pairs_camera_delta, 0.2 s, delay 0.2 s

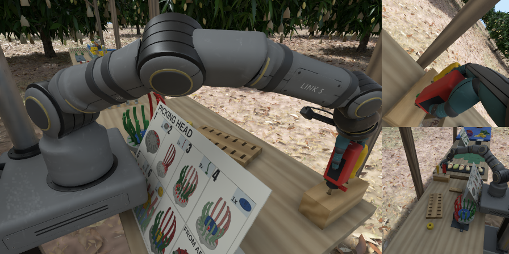R 364 81 496, 0 88 47, 86 -24 45, 47, tips 13 9 104, 20 69 105, 6 69 105. Base. Camera 479, 0 -89 -46

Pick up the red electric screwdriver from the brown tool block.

position x=+0 y=+1 z=+1 grip=-22 thumb thumb_x=+0 thumb_y=+9 thumb_z=-1 index index_x=+0 index_y=-6 index_z=+0 middle middle_x=+0 middle_y=-10 middle_z=-1 | base forward=+0 left=+0 turn_left=+0.0
